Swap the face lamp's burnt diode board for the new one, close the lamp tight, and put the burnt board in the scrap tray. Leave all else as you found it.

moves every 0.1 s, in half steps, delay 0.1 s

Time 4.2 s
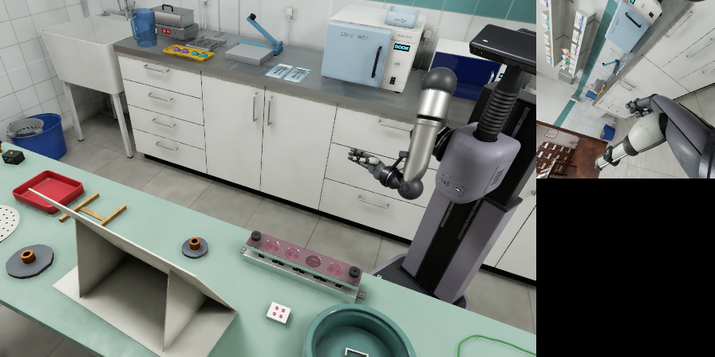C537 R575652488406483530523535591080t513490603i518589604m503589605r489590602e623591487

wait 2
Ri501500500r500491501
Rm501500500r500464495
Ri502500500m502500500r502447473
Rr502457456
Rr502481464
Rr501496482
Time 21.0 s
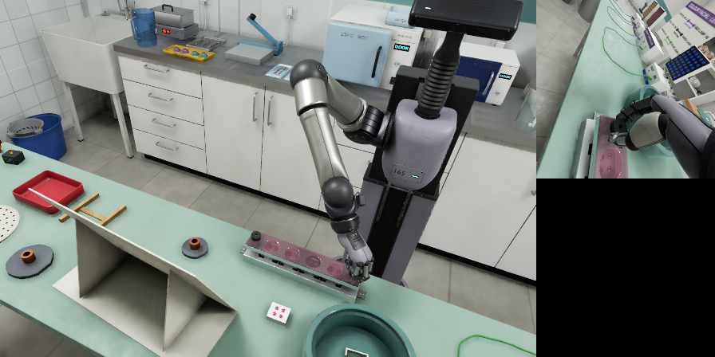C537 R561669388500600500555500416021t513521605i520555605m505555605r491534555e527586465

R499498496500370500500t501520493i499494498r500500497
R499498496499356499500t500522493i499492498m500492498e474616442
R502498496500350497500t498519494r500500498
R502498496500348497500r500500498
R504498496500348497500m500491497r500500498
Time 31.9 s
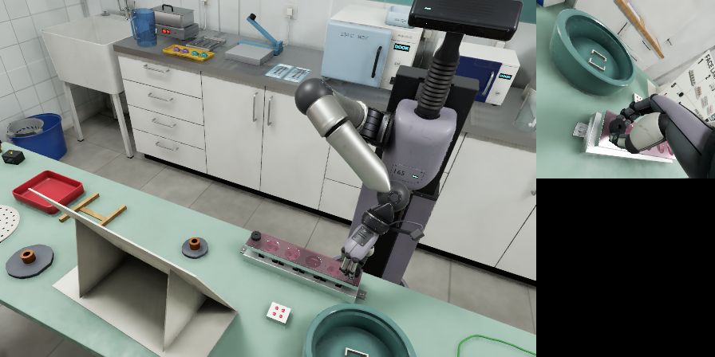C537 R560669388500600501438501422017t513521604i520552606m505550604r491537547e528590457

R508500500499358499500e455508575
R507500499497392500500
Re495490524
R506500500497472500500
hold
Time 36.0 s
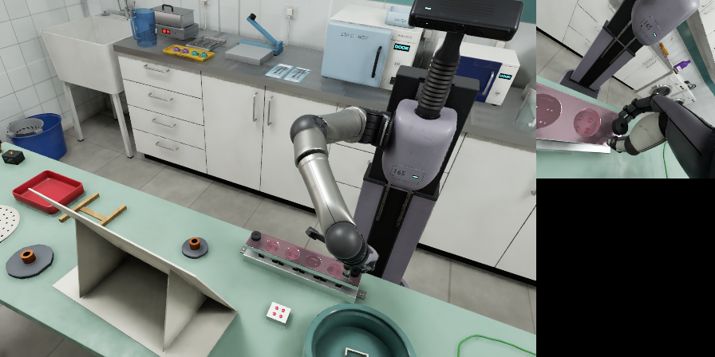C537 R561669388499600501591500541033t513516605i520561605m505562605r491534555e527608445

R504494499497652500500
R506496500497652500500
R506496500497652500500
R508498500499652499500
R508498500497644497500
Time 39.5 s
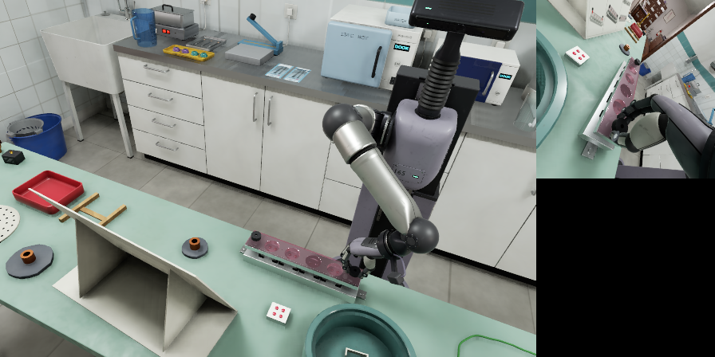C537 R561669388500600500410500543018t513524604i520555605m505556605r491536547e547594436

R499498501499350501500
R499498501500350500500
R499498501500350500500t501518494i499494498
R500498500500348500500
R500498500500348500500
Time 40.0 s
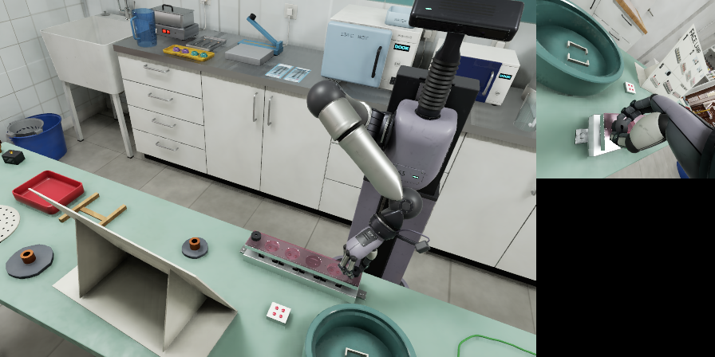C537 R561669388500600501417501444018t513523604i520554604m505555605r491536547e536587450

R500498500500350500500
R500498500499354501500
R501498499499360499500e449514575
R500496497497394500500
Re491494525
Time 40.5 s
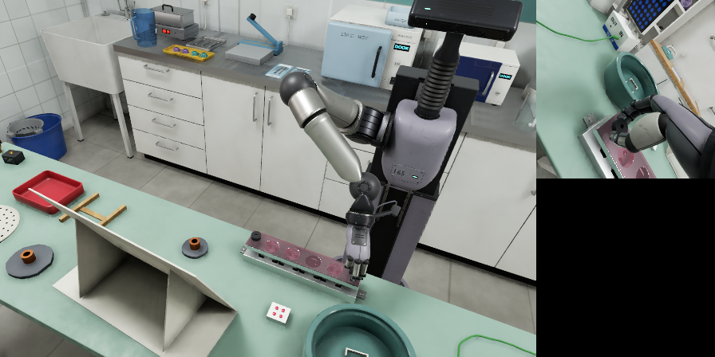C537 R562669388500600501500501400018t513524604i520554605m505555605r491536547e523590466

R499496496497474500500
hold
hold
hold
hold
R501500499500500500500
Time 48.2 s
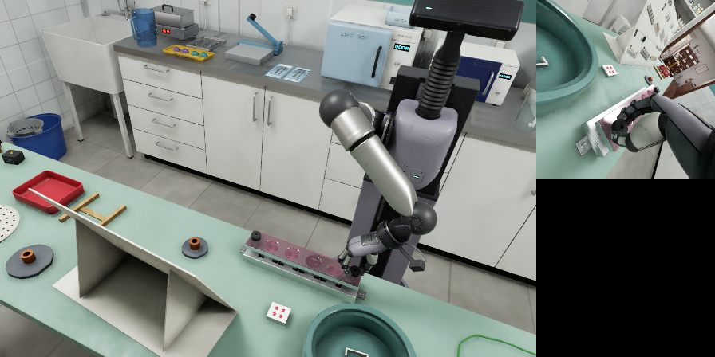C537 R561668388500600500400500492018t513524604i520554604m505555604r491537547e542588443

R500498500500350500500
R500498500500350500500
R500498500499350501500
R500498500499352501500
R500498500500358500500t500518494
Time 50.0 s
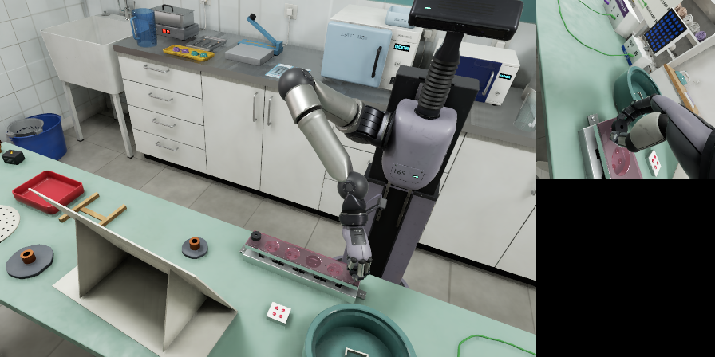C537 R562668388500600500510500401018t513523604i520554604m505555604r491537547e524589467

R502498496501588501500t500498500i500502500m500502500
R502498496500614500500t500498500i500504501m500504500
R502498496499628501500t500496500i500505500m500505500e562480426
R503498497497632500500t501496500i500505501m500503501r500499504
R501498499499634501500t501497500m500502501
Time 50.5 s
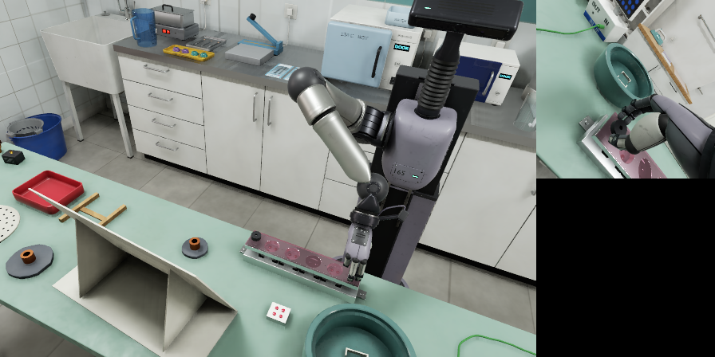C537 R561668388500600501450501414029t512518605i520559605m505560604r491537547e533585456

R503498500499632501500r500499504
R501500501500632503500r500499504
R503500503500632503500t500501500i500501500m501501500r500499504
R503500503501632501500t500501500r500499504
R504500502500632500500
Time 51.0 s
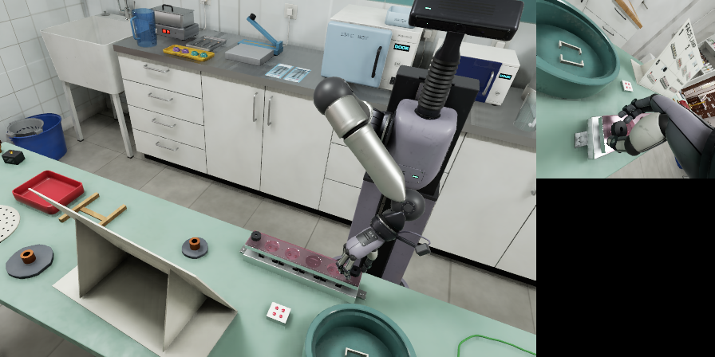C537 R561668387500600500401500487032t513517605i520562605m505562605r492535554e546586441

R504498502500624500500
R504498502500590500500
R503498503501552501500
hold
hold
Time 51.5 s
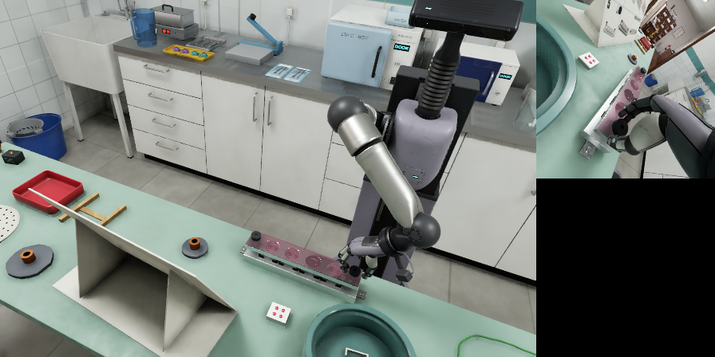C537 R561668388500600500414500551032t513517605i520562605m506562605r492534556e551592435

hold
hold
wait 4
R500500503499494499500t500509500i500491500m500492500
R500500503499488499500t500504500i500496500m500497500
R501498501499484499500t500508498i499496499m499496499r500500499
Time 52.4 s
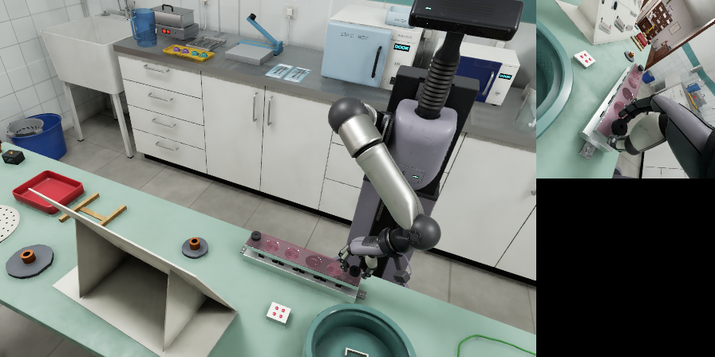C537 R561668388500600500414500551025t513521605i520558606m506559605r492534556e551591435

R501498501500478500500t499500500i500494500m500495500r500499500
R501498501499458501500i500495500
R501498501499434501500t500501500i500501500m500501500
R503498503500414500500t501510498i499500499m500499499r500501499
R504498502500406500500t501516495i499496498m500496497r500500497
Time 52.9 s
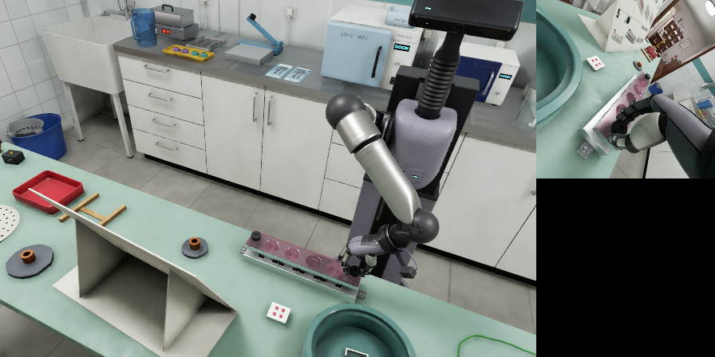C537 R561668388500600500404500527022t513521605i520555605m505556605r492533556e549588439

R501498501500404500500t500518494i499493498m500493497
R499498501500404500500t500516495r500500498
R499496501500404500500t500516495i499492498m499492497r500500498
R499496501500404500500r500500498
R499496501499404501500m500493498r500500498
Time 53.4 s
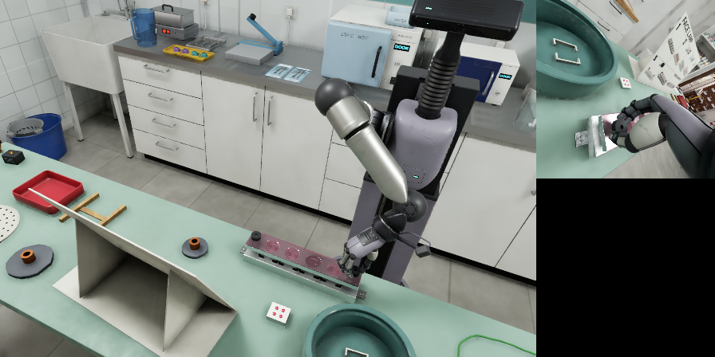C537 R561668388500600500407500462019t514523604i520555605m505556605r492534552e541585448

R499496501499402501500
R499494501499402501500t499517495r500500498
R499494499500402500500
R499494499500404500500
R499494499500404500500r500501498
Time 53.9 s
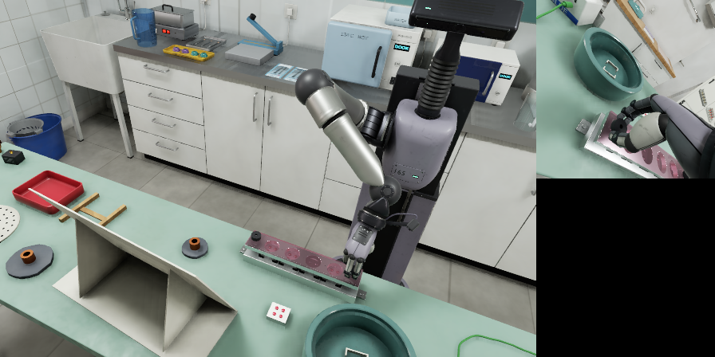C537 R561668388500600500451500413019t514523604i520555605m505555605r492534549e530586460

R500494500500404500500
R500494500499408499500
R500492497497434500500
R500494497497462500500r500501499
hold
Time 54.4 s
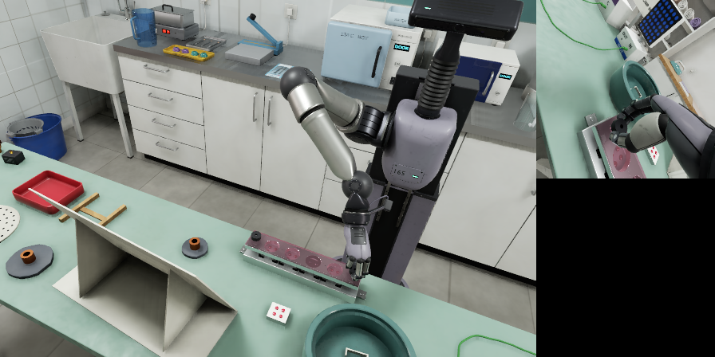C537 R561667388500600500508500400019t513523604i520555605m506556605r492535547e524588468

hold
hold
hold
R501486499
R499474499
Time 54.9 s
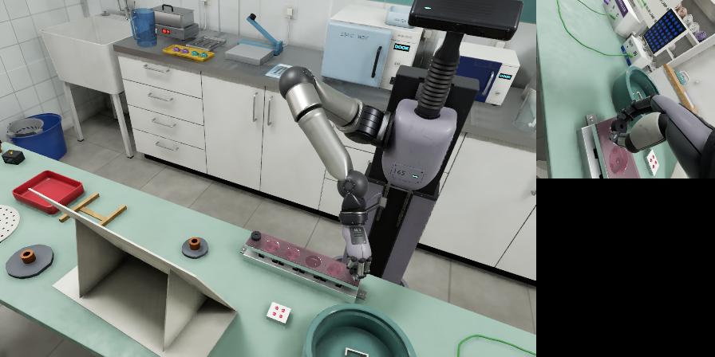C537 R561667388500600500512500401019t513523604i520555605m506556605r492535547e524588468

R485464498500510500500
R465462497500518500500t501514496i499493498r500501500
R431472496500536500500t501511497i499495499m499494498
R400482495500550500500e485508533
R377492494500560500500
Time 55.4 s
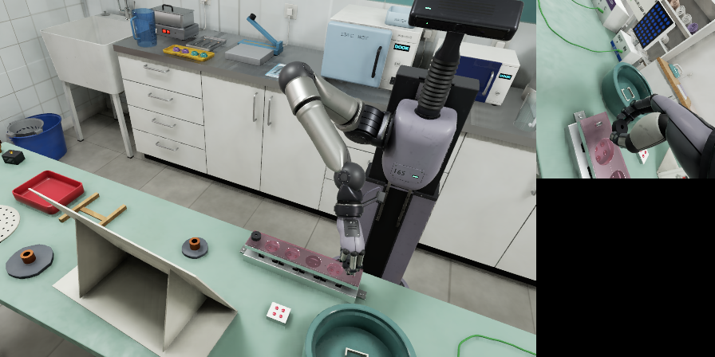C537 R552661388500600500497500400020t512523604i520555605m505556605r492536547e523587473

R369496494500564500500
R364498495500566500500t502512496i499494498m500493497
R364498495500566500500t502514496i499493498m500492497
R364500495501568501500t502516496i499492498
R364500495501568501500t502516495
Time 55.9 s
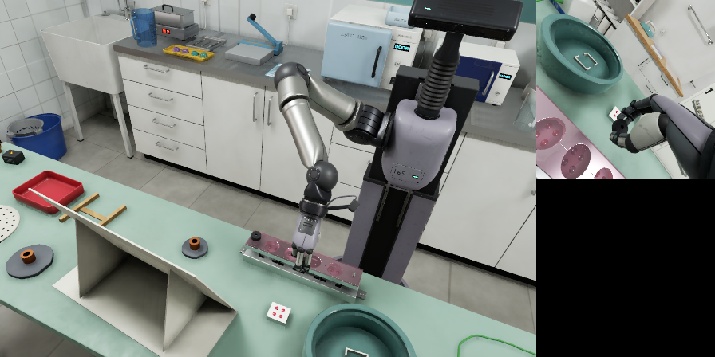C537 R525661387501600500454500411019t513523604i520554605m505556605r492536547e521589476

R367506495500566503500m500492497
R374518494499562501500
R401550496499548501500
R432584498501534501500
R466604499501518501500
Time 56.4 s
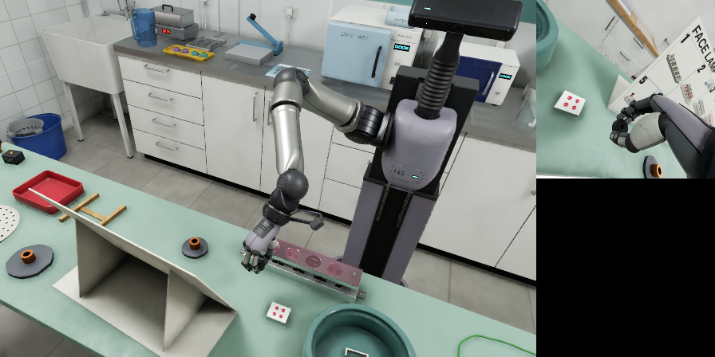C537 R502667386501600500424500436018t513524604i520554605m505556605r492536547e520592471

R486606499
R497586500t501514496i499493498
R501562501t500510497i499495498m500494498
R503534500
R504516502
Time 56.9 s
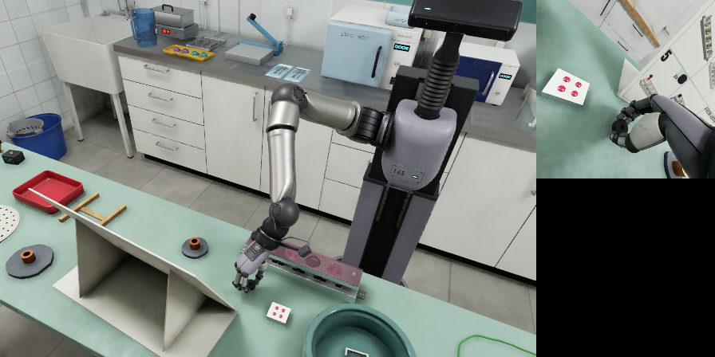C537 R500684386500600501421500438019t513523604i520554605m505556605r492536547e519598464

R503504500t501511497
hold
hold
Rt501509498i499497499m500496498
R501496501t500503500i500499500m500498500
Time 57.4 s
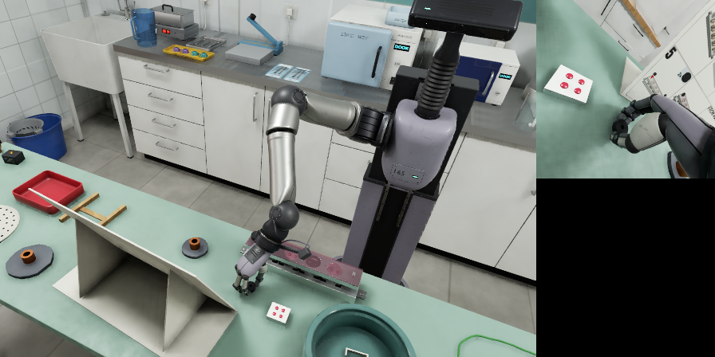C537 R500684386500600500421500438019t512523604i520554605m505556605r492536547e519599464

Rt500499500i500501500m500501500
R501490501t500498500i500502500m500502500
R501470501499502501500t500497500i500503500m500503500
R503446503496504501500t500496500i500504500m500504500
R504414510490516504500t500491500i500510500m500509500r500499504e500468538
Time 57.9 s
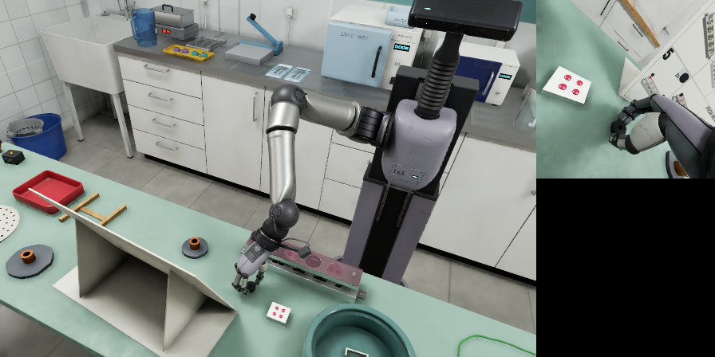C537 R500681386500600500421500439027t512519604i520558605m505560605r492536547e520597465

R505396520484528507500i500509500r500497505
R507388540477542510500i500507500r500498506
R508394558471554513500r500499505
R508416580467562514500
R509438595464566514500r500500502
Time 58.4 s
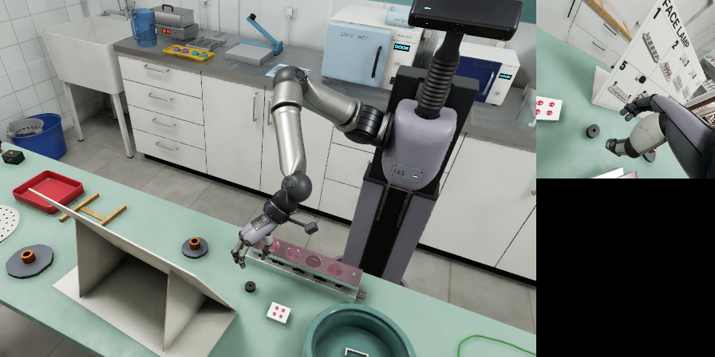C537 R501661394491599486408486464043t512512604i520567605m505567605r492534554e520589477

R509458604464566514500
R510468602467564514500r500500501
R508478588471554513500
R509484568480542511500e496504531
R506490541487526507500
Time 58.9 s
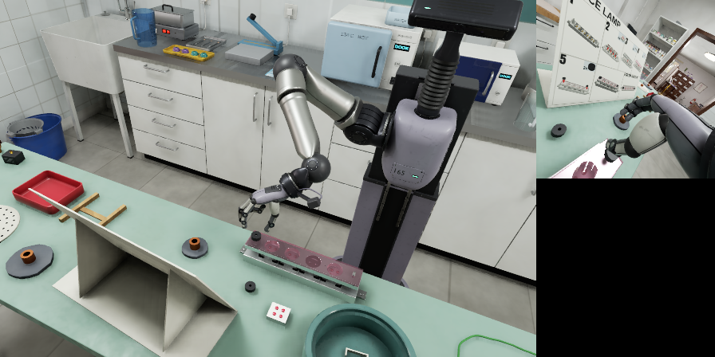C537 R502654412473592471404474507043t512511604i520567605m505567605r492534555e520587488

R503496521
R501498507499506501500
hold
hold
hold
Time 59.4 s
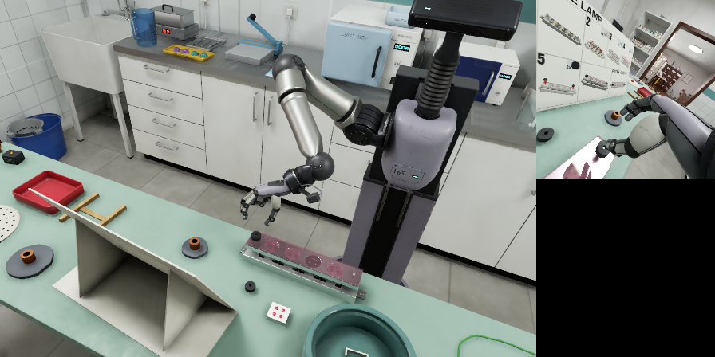C537 R502654414470591471405473513043t512511604i520567605m505567605r492534555e520588489

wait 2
R501508499509500492500t501503500i500499500m501499500
R501518499518500484500t501509499i500496500m500496499r500500499
R499530496528500471500t501504500i500498500m500498500r500500499
R499538496537500463500t500498500r500500501
R497546494540500460500i500501500m500501500r500500501
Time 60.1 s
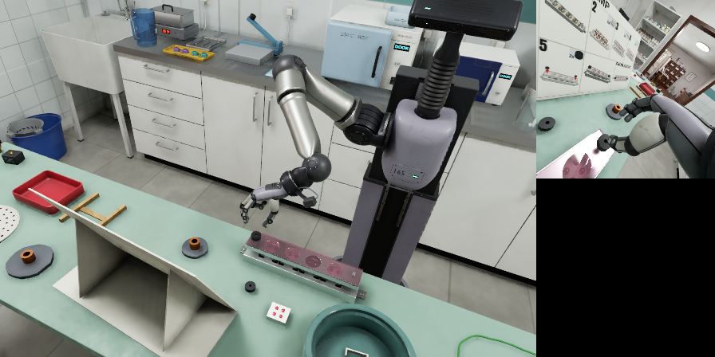C537 R502658414482597483402484511036t513516604i520565605m505565605r492534555e520588487

R499552496537500463500m500501500
R499554496526500473500
R501550499
R500534500
R501518501
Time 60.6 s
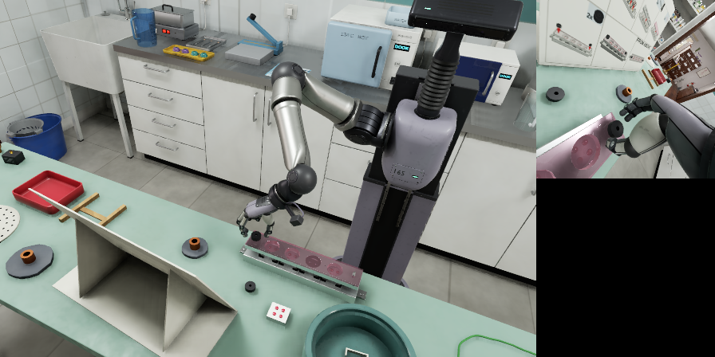C537 R502668414500600500400500510040t513513604i520566605m505566605r492534556e519590480

hold
R503500500500500500500
hold
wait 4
R503498500500498500500t500509500i500492500m500492500
R501498499500496500500t500512500i500488500m500488500
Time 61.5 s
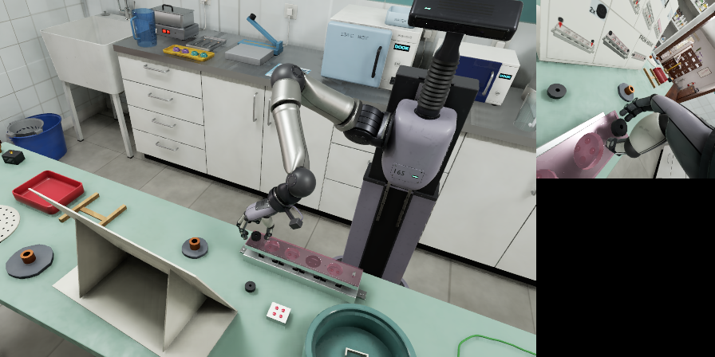C537 R502669414500600500400500510037t513514604i520564605m505564605r492534556e519591480

R500498500500492500500t500512500i500488500m500488500
R501498501500490500500t500505500i500495500m500495500
R501498501500486500500t501507498i499498499m500498498r500500499
R503500500501480501500t502519493i498494497m500493496r500500497
R503500500501460501500t503529488i498488495m500488494
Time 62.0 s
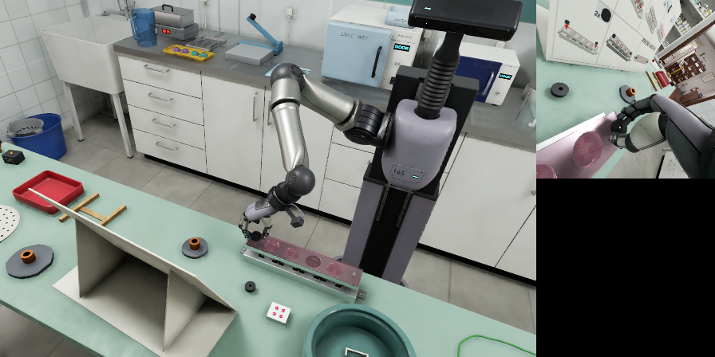C537 R502669414500600500400500502020t513523604i520555605m505556605r492534555e518591482

R500498500500436500500t502524491i499489497m500489496
R500496500500418500500t501519494i499492498m500491497r500500498
R500496500500408500500t500521492i499491497m499490496r500500498
R500498500499404501500t500525489i498490496m499489495r500500498e480556593
R501498499499406501500t499527488i499489496r500500498
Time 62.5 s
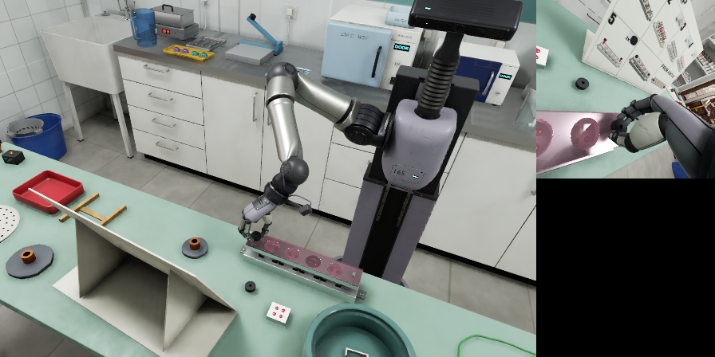C537 R502669415500600501412501453018t515524604i520554604m504555604r492534551e515596496

R500498500499412501500t499526489r500500498
R500496500499422501500r500500498e492556562
R499496499500434500500t498525489r500501498e487588553
R500496497500454500500
Re491562522
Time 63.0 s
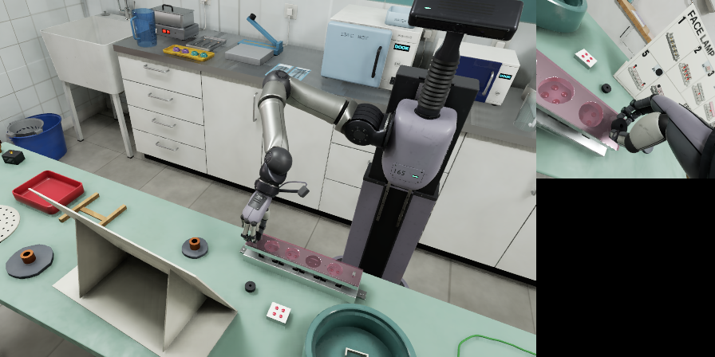C537 R502669415500600500447501415017t515524604i521554604m504555604r492535548e513610508

hold
Rt498525489r500501499
hold
Rt499524490i498490497
R499498499500504500500t500512497i499495499m501495498
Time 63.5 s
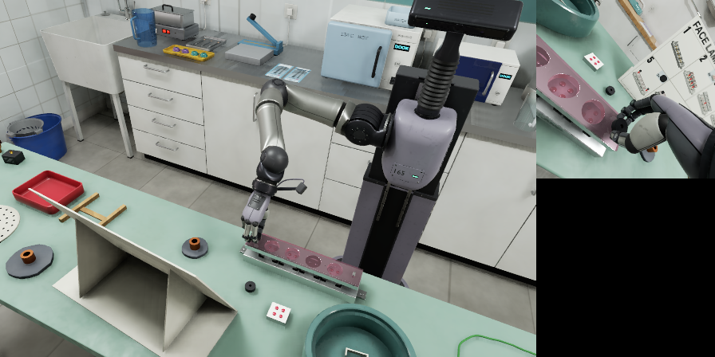C537 R502669415500600500451500413017t513524604i521554604m504555604r492536547e512614509

R500498497500510500500t501500500i500501500m500500501r500499501
R501498499500538500500t501499500i500502500m500501500e498488483
R501498499500580500500t501498500i500503500m499503500e499456452
R501498499500616500500t500497499i500504500m500504499
R502498496500640503500t500495500i500505500m500504500r500500502e513404379
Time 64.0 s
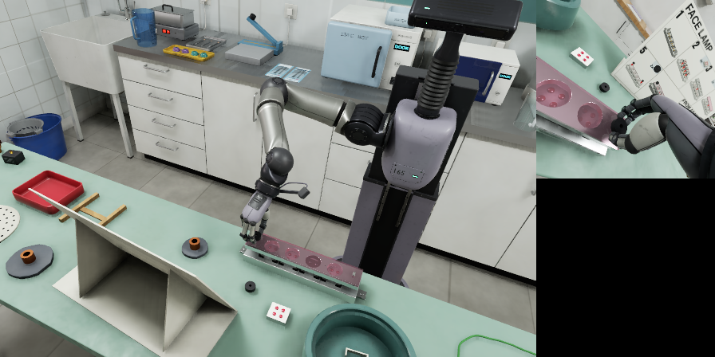C537 R502669415501600501425501434025t514521604i521558605m504558605r492535548e512608504

R503498494500648503500t500495500i499503500m501503500r500499504e526404355
R503498494500652503500t499497501m501502501r500499505
R502498496499652501500i499501501r500499505
R503498497500652503500
R503498500500652503500t500501500r500500502
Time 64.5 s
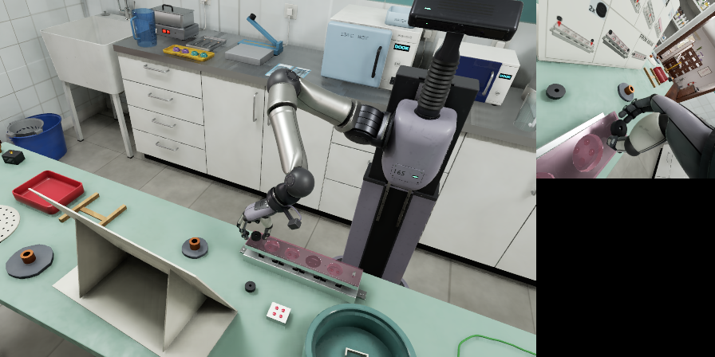C537 R501669414501600500405501531033t513516605i520562606m505562605r492533554e518594476

R503498500500652503500
R504498502500652503500
R504498502500652500500
R504498502500652500500
R503498500500652500500
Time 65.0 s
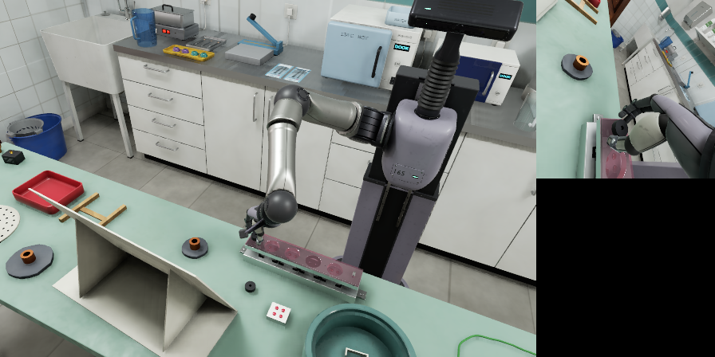C537 R501669414500600500479500598032t513517604i520562606m505562605r492534555e521599459

R503498500500650500500
R503498503500650500500
R503498503500652500500
R503498503500652500500
R503498503500652500500
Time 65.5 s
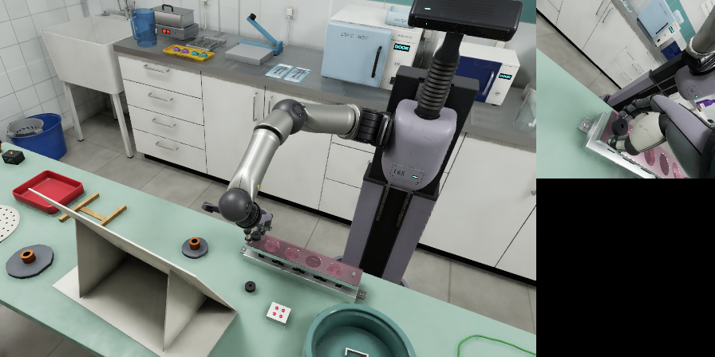C537 R502669415499600500574501567032t513517604i520562606m505562605r492534555e518606460

R504496502500652500500
R504496502500652500500
R504496502499654499500
R504496502499654499500
R504498502499654499500e489492644
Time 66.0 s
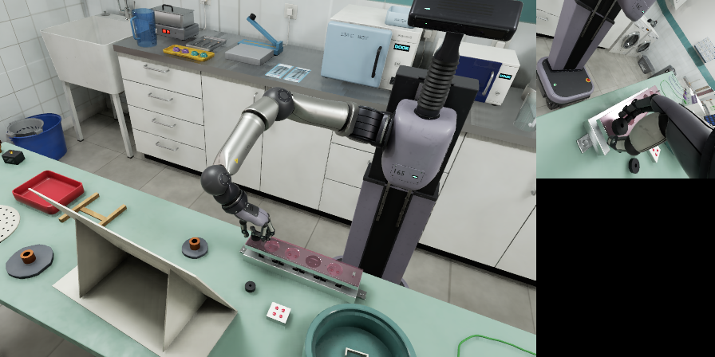C537 R501669415498600501595502469032t513517604i520562606m505562605r492534555e512605481

R504498499499652499500
R507498496497652497500
R507498493496648498500e533434571
R507496493496644498500
R503494497497626500500
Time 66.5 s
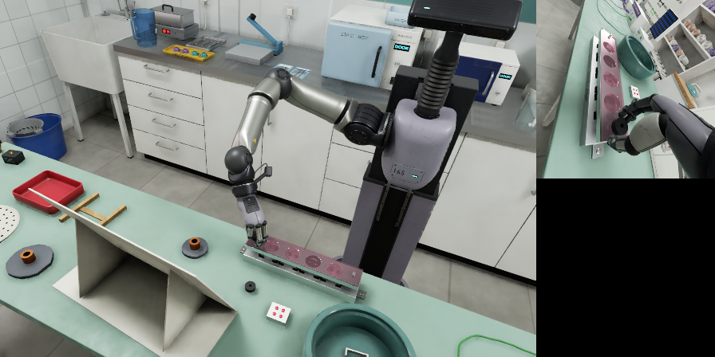C537 R502669414500600502514502401032t513517604i520562606m505562605r492534555e516596500

R499494501497586500500
R497496503496546501500
hold
hold
hold
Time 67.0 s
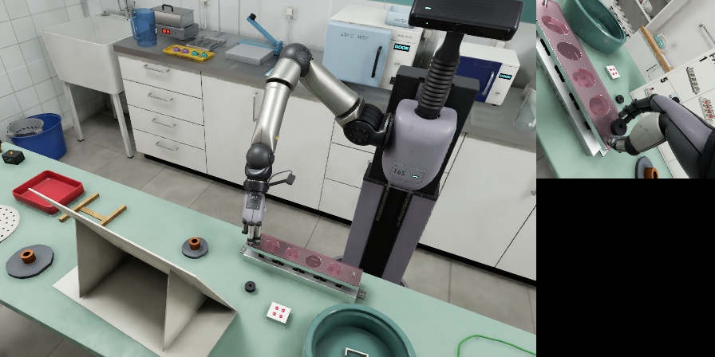C537 R502669415500600500485500401032t513517604i520562606m505562605r492534555e524582495

hold
hold
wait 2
R504498499
hold
hold
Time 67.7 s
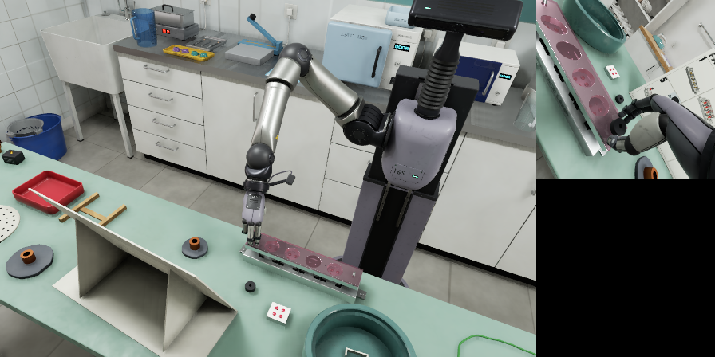C537 R502669414500600500485500401032t513517604i520562606m505562605r492534555e524582494

hold
R501500499501500499500
hold
Rt500503500i500496500m500497500
R501498499500496500500t500511500i500488500m500489500
